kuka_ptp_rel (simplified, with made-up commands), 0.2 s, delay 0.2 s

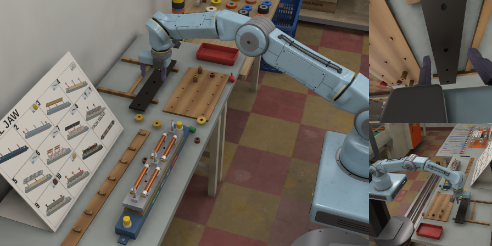R joints 14 67 9 41 -34 87 -124, 756 -139 54, 1 0 -100, 100 1 1, 64. Torso joints 505. Base. Camera 238 1088 1003, 25 -71 -66, -94 -33 0

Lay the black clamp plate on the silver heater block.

PTP_REL {A1 0.04, A2 0.77, A3 0.08, A4 0.08, A5 0.25, A6 -1.07, A7 0.46}
